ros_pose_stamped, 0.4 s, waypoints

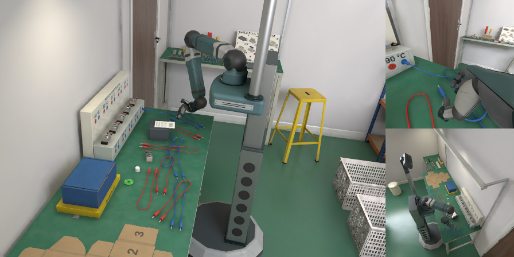R 387 -231 840, 58 12 -81, 20 -98 0, 19, tips 17 23 106, 17 71 108, 6 44 75. Base. Camera -49 1718 1824, 15 -87 -47, -97 -21 8
pose: {position: {x: 0.3874, y: -0.2309, z: 0.8399}, orientation: {x: -0.946, y: -0.097, z: -0.308, w: 0.031}}
gripper: {position: 0.0193}
thumb: {thumb_x: 0.0172, thumb_y: 0.0232, thumb_z: 0.1062}
index: {index_x: 0.0172, index_y: 0.0709, index_z: 0.1077}
middle: {middle_x: 0.0060, middle_y: 0.0440, middle_z: 0.0745}
base: {forward: 0.0000, left: 0.0000, turn_left: 0.000}

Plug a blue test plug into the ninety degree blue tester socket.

pose: {position: {x: 0.4177, y: -0.2438, z: 0.7965}, orientation: {x: -0.945, y: -0.105, z: -0.308, w: 0.034}}
gripper: {position: 0.0194}
thumb: {thumb_x: 0.0171, thumb_y: 0.0230, thumb_z: 0.1062}
middle: {middle_x: 0.0059, middle_y: 0.0440, middle_z: 0.0747}
